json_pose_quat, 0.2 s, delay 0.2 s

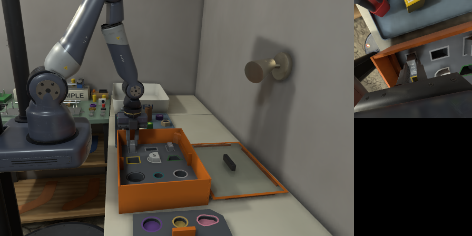R 331 60 63, -1 0 -100, 100 0 -1, 19. Base. Camera 269 -869 533, 23 90 -36, 97 -22 7
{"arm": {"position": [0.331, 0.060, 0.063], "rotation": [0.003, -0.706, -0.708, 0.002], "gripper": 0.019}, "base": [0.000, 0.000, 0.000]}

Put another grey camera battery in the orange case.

{"arm": {"position": [0.331, 0.060, 0.052], "rotation": [0.002, -0.706, -0.708, 0.002], "gripper": 0.009}}
